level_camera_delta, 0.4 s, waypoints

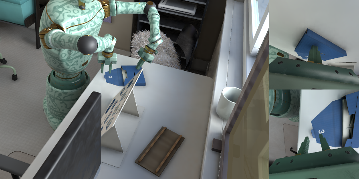R -90 1016 1338, -5 100 -1, 99 5 13, 35. L 110 1027 1415, -44 86 -25, 49 -1 -87, 0. Base. Camera 1065, 6 65 76, 100 -9 0

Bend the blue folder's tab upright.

R497529499501500497500 L499504500500500500500 B500500500
